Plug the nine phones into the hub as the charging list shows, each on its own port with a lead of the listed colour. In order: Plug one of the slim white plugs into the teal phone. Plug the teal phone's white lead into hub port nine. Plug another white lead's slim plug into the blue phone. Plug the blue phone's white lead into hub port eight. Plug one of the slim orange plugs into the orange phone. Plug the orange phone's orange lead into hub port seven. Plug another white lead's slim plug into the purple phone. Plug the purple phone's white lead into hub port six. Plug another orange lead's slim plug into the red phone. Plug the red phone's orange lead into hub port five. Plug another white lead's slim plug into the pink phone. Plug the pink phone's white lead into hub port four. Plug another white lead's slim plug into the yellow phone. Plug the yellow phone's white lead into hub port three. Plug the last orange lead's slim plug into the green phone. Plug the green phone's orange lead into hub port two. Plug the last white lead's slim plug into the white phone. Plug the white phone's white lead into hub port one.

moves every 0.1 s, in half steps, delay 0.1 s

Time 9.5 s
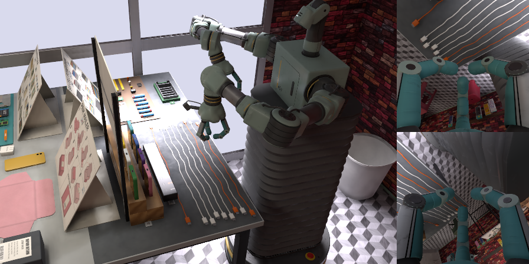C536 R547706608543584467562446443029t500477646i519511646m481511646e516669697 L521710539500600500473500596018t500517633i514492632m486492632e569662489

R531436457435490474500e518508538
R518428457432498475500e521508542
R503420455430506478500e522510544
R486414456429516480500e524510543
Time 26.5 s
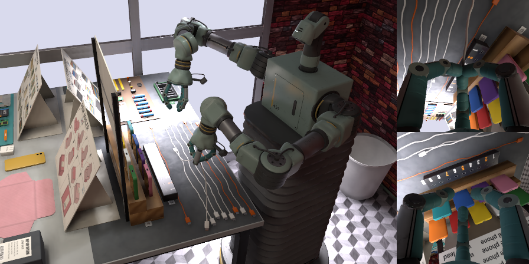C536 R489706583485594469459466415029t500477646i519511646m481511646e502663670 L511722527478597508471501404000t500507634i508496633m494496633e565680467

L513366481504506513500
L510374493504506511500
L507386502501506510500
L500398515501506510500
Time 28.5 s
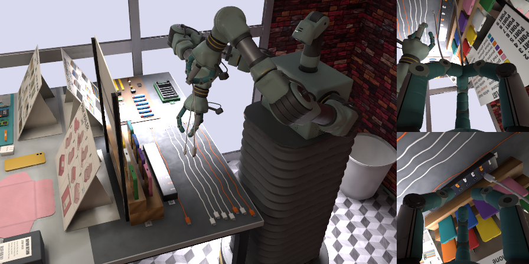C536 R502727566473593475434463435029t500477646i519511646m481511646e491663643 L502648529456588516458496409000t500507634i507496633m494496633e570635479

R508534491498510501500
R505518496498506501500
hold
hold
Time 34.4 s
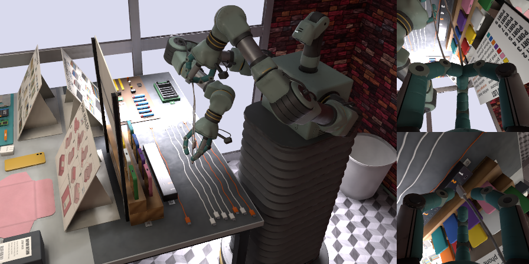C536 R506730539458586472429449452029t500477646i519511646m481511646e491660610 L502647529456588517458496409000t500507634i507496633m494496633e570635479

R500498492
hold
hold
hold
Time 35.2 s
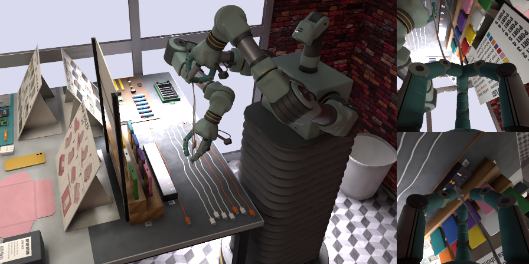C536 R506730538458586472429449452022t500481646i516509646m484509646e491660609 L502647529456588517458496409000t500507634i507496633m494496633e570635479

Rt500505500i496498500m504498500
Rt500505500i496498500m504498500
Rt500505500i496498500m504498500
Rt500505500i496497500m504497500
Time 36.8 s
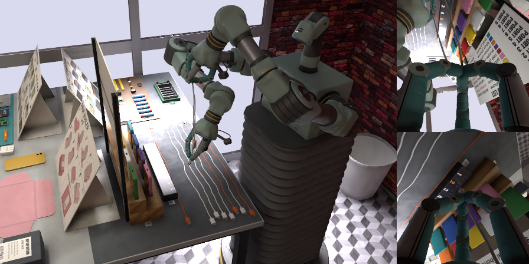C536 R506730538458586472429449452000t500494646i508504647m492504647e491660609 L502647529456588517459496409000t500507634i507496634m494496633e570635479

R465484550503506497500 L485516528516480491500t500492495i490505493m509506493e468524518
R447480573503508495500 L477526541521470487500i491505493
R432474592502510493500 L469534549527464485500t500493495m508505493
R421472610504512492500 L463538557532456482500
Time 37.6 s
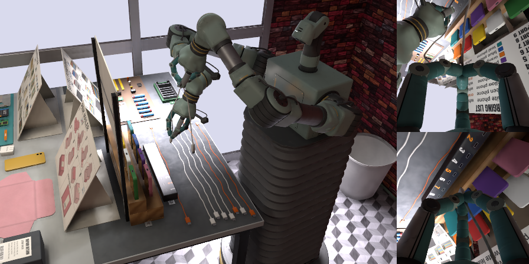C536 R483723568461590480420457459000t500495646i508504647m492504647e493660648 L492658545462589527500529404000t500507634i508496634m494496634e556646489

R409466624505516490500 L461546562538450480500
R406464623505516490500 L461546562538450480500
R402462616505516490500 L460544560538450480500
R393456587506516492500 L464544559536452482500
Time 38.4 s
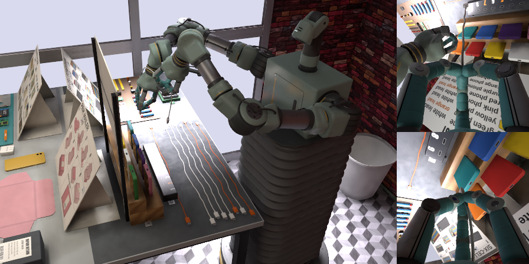C536 R451713592469595491410468471000t500495646i508504647m492504647e498661662 L479672564463583541552555435000t500507634i508496634m494496634e546663502

R446544473 L491512519513484494500
R471546486 L497506511
R487538493
R497522499 L503498503502498499500
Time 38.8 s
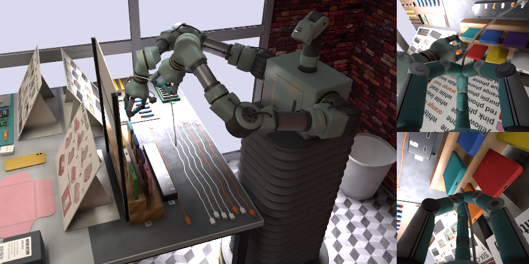C536 R443720589470595492409469472000t500495646i508504647m492504647e495664657 L477674566462582543558557441000t500507634i508496634m494496634e544666504

hold
hold
hold
hold
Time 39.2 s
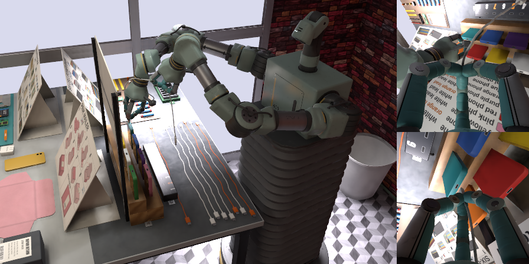C536 R443722589469595492409468472000t500495646i508504647m492504647e495665656 L477674566462582543558557442000t500507634i508496634m494496634e544666504

hold
hold
hold
hold
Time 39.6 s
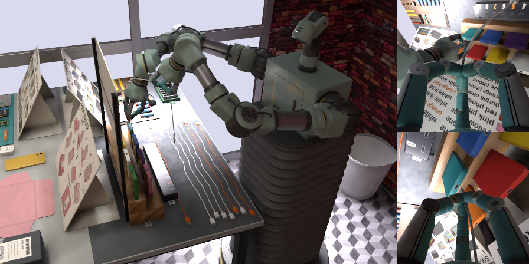C536 R443722589469595492409468472000t500495646i508504647m492504647e495666656 L477674566462582543558557442000t500507634i508496634m494496634e544666504

hold
hold
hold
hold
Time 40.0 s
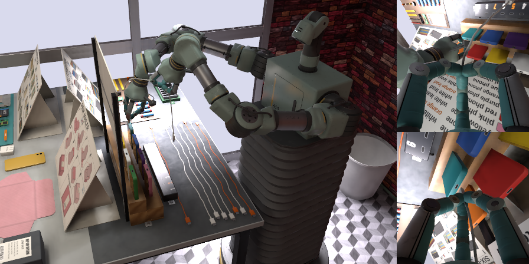C536 R443722589469595492409468472000t500495646i508504647m492504647e495666656 L477674566462582543558557442000t500507634i508496634m494496634e544666504

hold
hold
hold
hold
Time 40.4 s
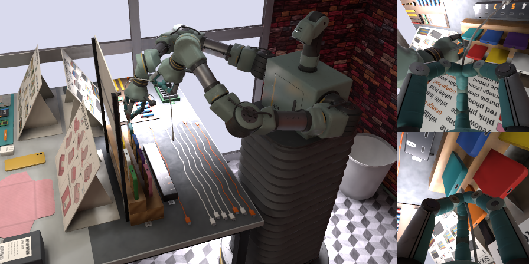C536 R443722589469595492409468472000t500495646i508504647m492504647e495666656 L477674566462582543558557442000t500507634i508496634m494496634e544666504

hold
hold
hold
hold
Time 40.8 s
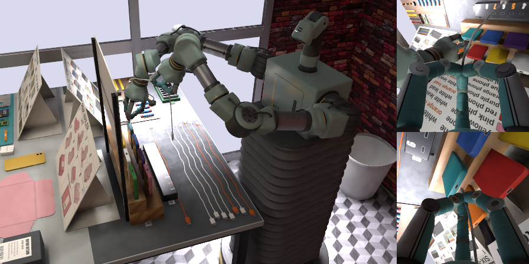C536 R443722589469595492409468472000t500495646i508504647m492504647e495666656 L477674566462582543558557442000t500507634i508496634m494496634e544666504

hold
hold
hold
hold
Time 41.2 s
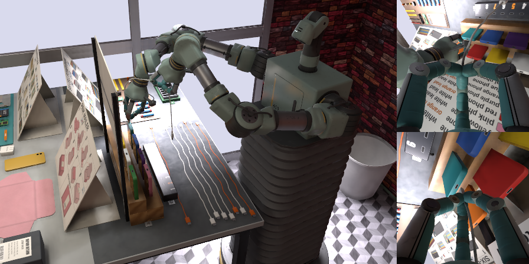C536 R443722589469595492409468472000t500495646i508504647m492504647e495666656 L477674566462582543558557442000t500507634i508496634m494496634e544666504

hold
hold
R504498499499502498500
R504498501501516489500
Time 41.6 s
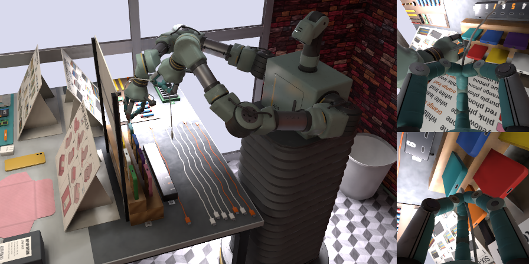C536 R443722589470595492409469472000t500495646i508504647m492504647e495666656 L477674566462582543558557442000t500507634i508496634m494496634e544666504

R503500501502530480500
R503502501502530480500
R502504499
R503506501
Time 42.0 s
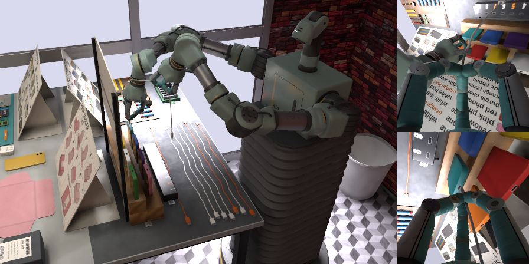C536 R443723590478597496404477484000t500495646i508504647m492504647e493664652 L477674566462582543558557442000t500507634i508496634m494496634e544666504

R503508501
R503508501
R503508501
hold
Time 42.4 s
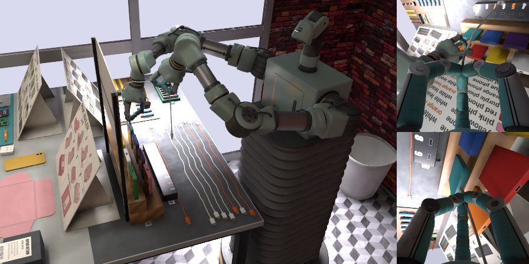C536 R443724590478598496404478486000t500495646i508504647m492504647e493665652 L478674566462582543558557442000t500507634i508496634m494496634e544666504

hold
hold
R504508501
R509512501
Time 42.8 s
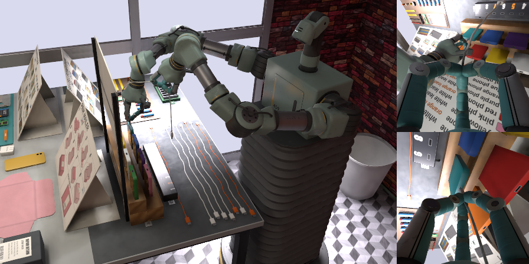C536 R443724590478597496404478486000t500495646i508504647m492504647e493665652 L477674566462582543558557442000t500507634i508496634m494496634e544666504

R509518503
R509520503502500499500
R509522503
R507524502
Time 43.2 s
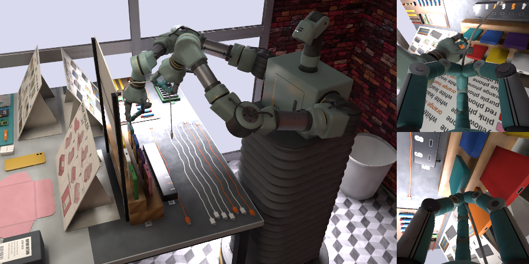C536 R444725590477597496404477486000t500495646i508504647m492505647e493665653 L478674566462582543558557442000t500507634i508496634m494496634e544666504

hold
hold
hold
R505512503t500504497i491495495m510494495
R505508503t500495499i499499497m501499497
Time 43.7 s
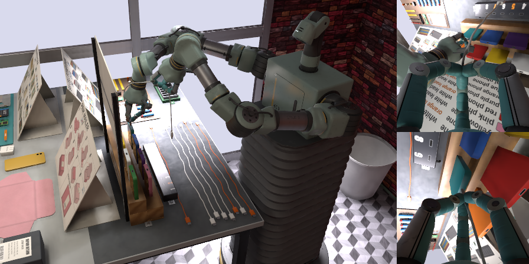C536 R444725590477597496404477486000t500495646i508505647m492505647e493666653 L478674566462582543558557442000t500507634i508496634m494496634e544666504

R505506503t500485501i509505500m492504500
R504502501t500483501i512507500m488506500
R504496501i513508502m488507501
R506490500i511506501m493504500
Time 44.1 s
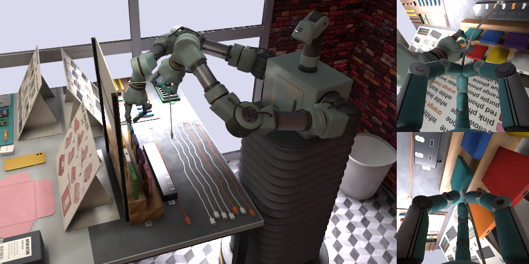C536 R444727590478598497404478486021t500481646i516509646m484509646e493666653 L477674566463582543558557442000t500507634i508496634m494496634e544666504

R515486500i503502500
R526486502
R545482505i498499500
R564478510
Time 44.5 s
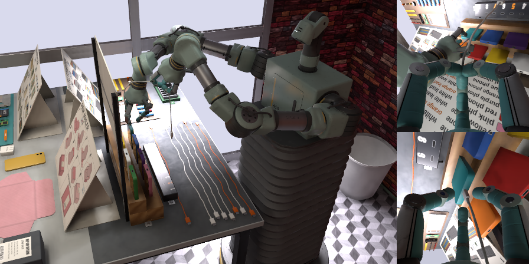C536 R445725590478598497404478485032t500477646i522513646m480512646e494665653 L477674566462582543558557442000t500507634i508496634m494496634e544666504

R578476514499494503500
R581472519499486503500
R582472527496468508500
R579472532495452512500
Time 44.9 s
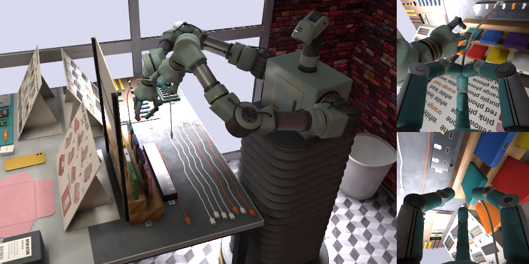C536 R457722593477597495405476482031t500477646i520512646m480512646e498663663 L477674566462582543558557442000t500507634i508496634m494496634e544666504

R576476535492440515500
R576480535493436517500
R576494531492440515500
R578512522494448514500
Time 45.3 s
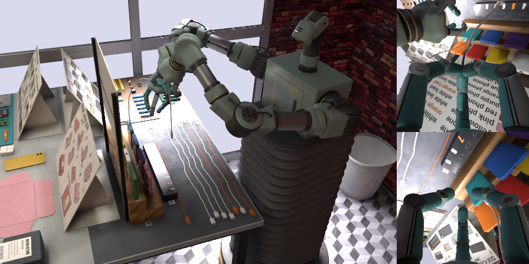C536 R467719597473595485415469458031t500477646i520512646m480512646e503666674 L477674566462582543558557442000t500507634i508496634m494496634e544666504

R574534509497464509500
R566548498
R552548492
R535538491
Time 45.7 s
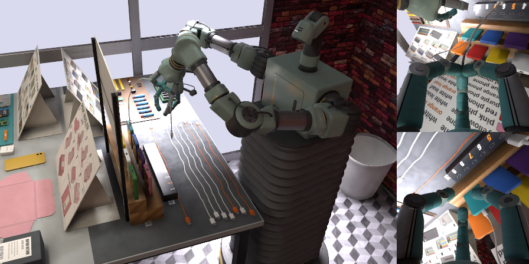C536 R478723600471593476429462441031t500477646i520512646m480512646e509671682 L477674566462582543558557442000t500507634i508496634m494496634e544666504

R521522494
hold
hold
hold
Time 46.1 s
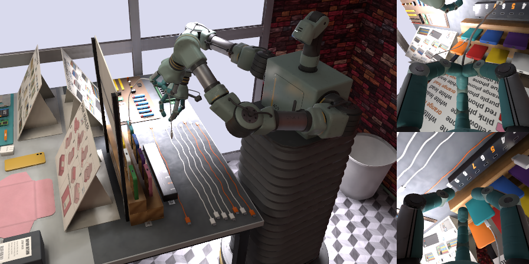C536 R483728599471593476429463440031t500477646i520512646m480512646e509673682 L477674566462582543558557442000t500507634i508496634m494496634e544666504

hold
R506496494500502500500
R510494486500506500500
R518492471500514500500
R528490456501524497500
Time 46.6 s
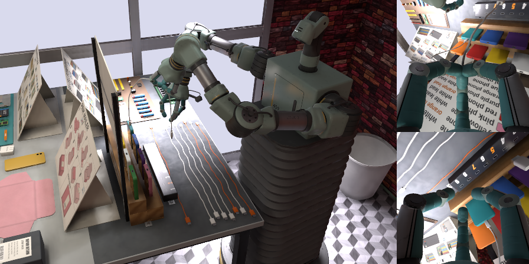C536 R483728598471593476429463441031t500477646i520512646m480512646e508673682 L477674566462582543558557442000t500507634i508496634m494496634e544666504

R539486436501534497500
R549484420503544495500
R557482405503552495500
R555482399503556497500
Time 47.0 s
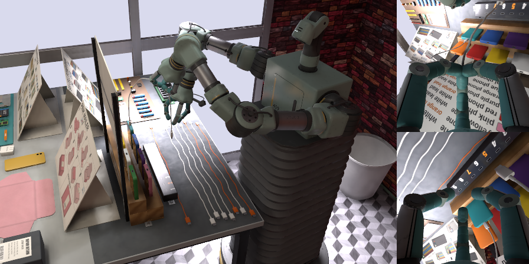C536 R488727590469593482420464452031t500477646i520512646m480512646e501667670 L477674566462582543558557442000t500507634i508496634m494496634e544666504

R535486410499550504500
R507490427496538516500
R478496450493524523500
R461498470491512526500
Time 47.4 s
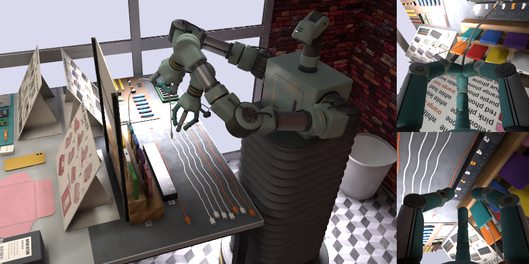C536 R493725574463592492410462477031t500477646i520512646m480512646e493655643 L477674566462582543558557442000t500507634i508496634m494496634e544666504

R462500485494504523500
R470500490495500518500
R483500493
hold
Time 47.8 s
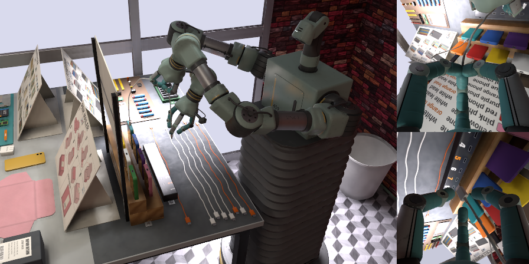C536 R487725572452587490415451482031t500477646i520512646m480512646e492657641 L477674567462582543558557442000t500507634i508496634m494496634e544666504

hold
R502496499
hold
hold
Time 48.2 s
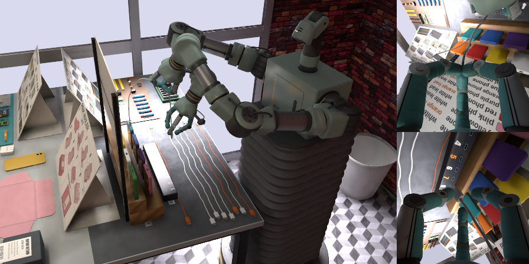C536 R486725571451586489416450482031t500477646i520512646m480512646e492657641 L477674566462582543558557442000t500507634i508496634m494496634e544666504

R500498500
R498498501t500504500i497498500m503498500
R499498503t500505500i496498500
Ri496498500
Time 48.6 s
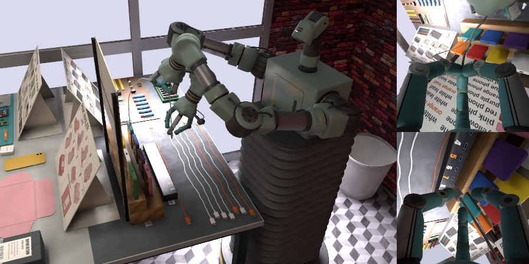C536 R485725571451586489416449482030t500478646i520512646m480512646e492657642 L477674566462582543558557442000t500507634i508496634m494496634e544666504

Rt500505500i496498500m503498500
Rt500505500i496497500m503498500
Rt500505500i496497500m503498500
Rt500505500i496497500m504498500
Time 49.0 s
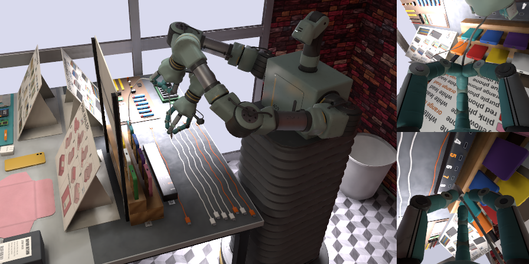C536 R485725572451586489416449482017t500485647i514508647m484509646e492658642 L477674566462582543558557442000t500507634i508496634m494496634e544666504

Rt500505500i496498500
Rt500505500i496498500m504498500
Rt500505500i496498500m504498500
Rt500505500i496497500m504498500
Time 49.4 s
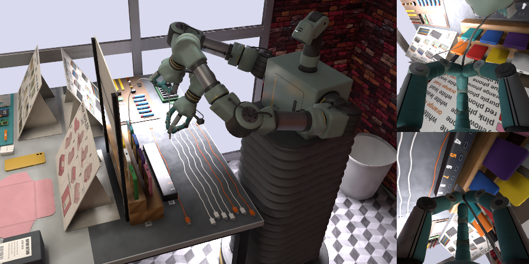C536 R485725572451586489416450482007t500491647i510506647m488507646e492658642 L477674566462582543558557442000t500507634i508496634m494496634e544666504

Ri495497500m504498500
Rt500501499i498499499m501500499
Rt500505497i493496496m506497497
Rt500506497i492496495m507496496
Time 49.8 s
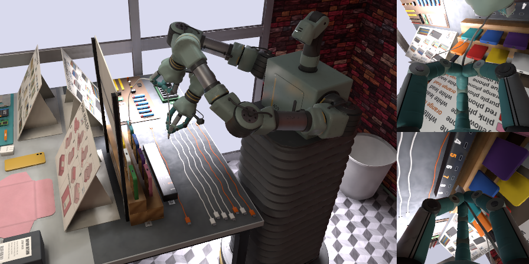C536 R485725572451586489416450482002t500494647i508505648m489506647e492658642 L477674566462582543558557442000t500507634i508496634m494496634e544666504

Rt500505498
hold
hold
R504496499497500499500t500506497i490495494m509495495 L503500503
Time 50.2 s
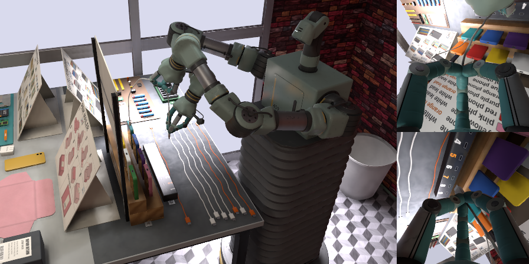C536 R485725572451586489416449482000t500496646i508504647m490506646e492658642 L477674566462582543558557442000t500507634i508496634m494496634e544666504

R503494497491500497500t500507497i489494494m511494495 L501504510
R503494497481500493500t500505498i492496496m508496496 L495514525
R503492497472500490500 L490522536
R504492499460500485500 L487528546e486524544
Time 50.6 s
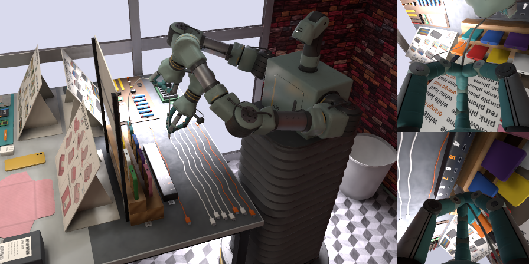C536 R485725571453587484414451485000t500497646i507503647m490505646e493660647 L477676568462582543558557442000t500507634i508496634m494496634e543667507

R503490497451500484500 L487528546t500494495i492504494m507505494
R505488496446500481500 L492524540t500502500i499500499m500501499
R505486494446500481500 L494516527t500516504i514492505m484492505
R505486494449500482500 L498508513t500527507i525485507m473486507
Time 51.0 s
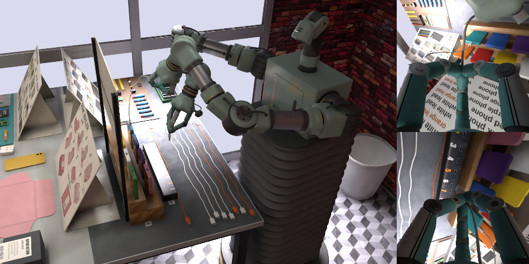C536 R486724570461584462410457497000t500498646i507503647m492503645e497670662 L474680576463582543558557442000t500508634i508496634m494496634e542670513

R503490495456500486500 L502502506t500525505i524486506m474485506
R503492497465500490500t500504497i491495494m507497496 Lt500518503
R503494497477500493500t500506497i489494494m508496496
R504494499486500496500i488494493m509496495 Li503498500
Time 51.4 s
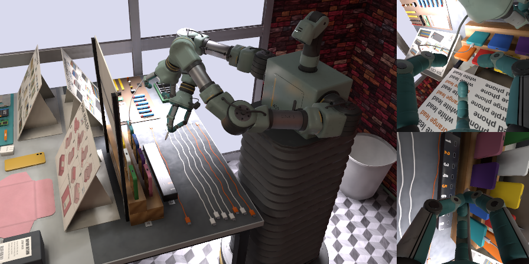C536 R486722569467576444407464506000t500497646i508504647m492504646e501676672 L474681577462582543558557442058t500536641i532482641m468481640e542671513

Rt500507496 L504496499
R499500504498498501500 L505492496496500501500
R495506512503496503500 L508484493494502502500
R484514528508494504500 L514472490488504502500
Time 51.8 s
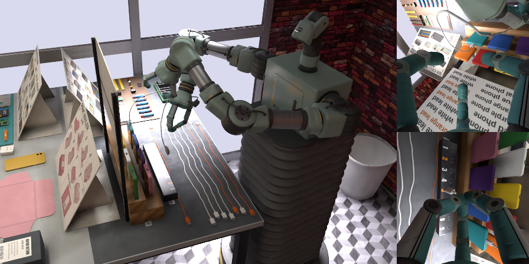C536 R486722569468574440406466507000t500497646i508505647m492504646e502677674 L474681577462582543558557442062t500538641i534481641m466480640e542670513

R473522542513490507500m509495495 L516462485484508501500
R460532560518486509500 L518456484480508502500
R449542572523484512500 L519452481480510502500
R441552579528482515500 L519452481478510503500
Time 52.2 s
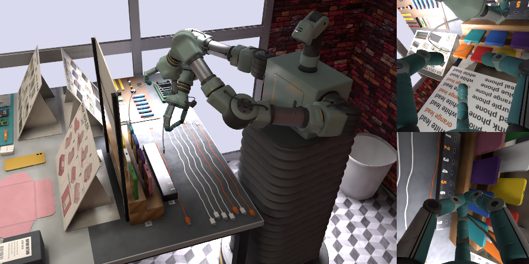C536 R482725575469576443407463501000t500497646i508505647m492504646e505678678 L475677575463585538556553436062t500538641i534481641m466480640e543664514

R436558578534482517500 L519452480477510501500
R433562569546486519500 L519450480477510501500
R433564554552492520500 L519450480479508500500
R440562537554496519500e458498446 L521450481480510502500
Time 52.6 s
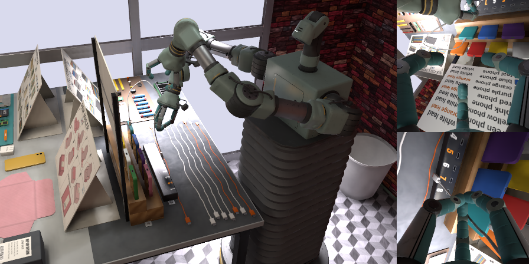C536 R470736588466583457412455483000t500497646i508505647m492504646e507680681 L478669571464589528551544426062t500538641i534481641m466480640e546651516

R449558524550498518500 L521452481480510502500
R463552516538500513500 L521452479478510503500
R476550511524500509500 L519454481478508503500
R490544507 L519460486482506501500
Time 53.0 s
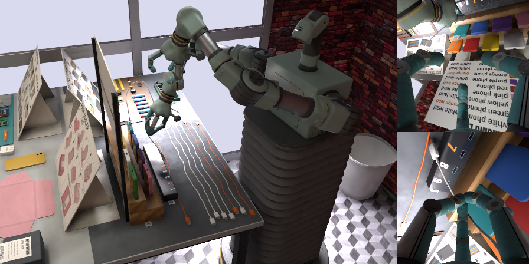C536 R461746593459589478416454470000t500497646i508505647m492504646e502681673 L480661568465591519547535419062t500538641i534481641m466480640e549642518

R497534503506502505500 L514468491485506500500
R500520500 L511480495
R501508497503500501500
Rt500504498i492495495m506497497
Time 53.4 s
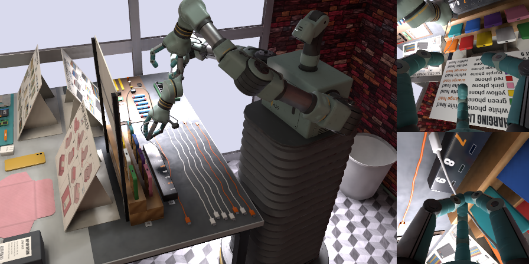C536 R460752594457588481417453469000t500497646i508505647m492504646e501683672 L482657567465593513544529415062t500538641i534481641m466480640e551637520

R504498499t500502499i495497497m503499499
Ri494496497m504498499
Rt500505497i490494494m508496496
Rt500507496i488493493m510495494
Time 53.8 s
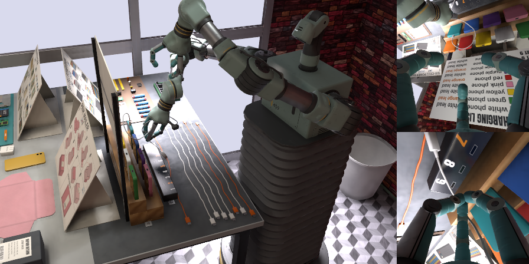C536 R460752594457589482417454469000t500496646i508505648m491505646e501683671 L482657566465593513544529415062t500538641i534481641m466480640e551637520

hold
Rm509495495
hold
hold
